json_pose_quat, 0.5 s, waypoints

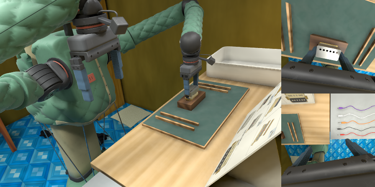R 561 -400 329, 0 0 -100, 0 -100 0, 110. L 621 92 84, 0 0 -100, -21 -98 0, 71. Camera 866 -745 515, -47 76 -45, 88 46 -13
{"right": {"position": [0.561, -0.400, 0.329], "rotation": [0.000, -1.000, 0.001, 0.001], "gripper": 0.110}, "left": {"position": [0.621, 0.092, 0.084], "rotation": [0.002, 0.994, -0.105, -0.002], "gripper": 0.071}}

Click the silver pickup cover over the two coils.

{"right": {"rotation": [0.000, -1.000, 0.001, 0.000]}, "left": {"position": [0.620, 0.094, 0.083], "rotation": [0.002, 0.994, -0.106, -0.001], "gripper": 0.061}}
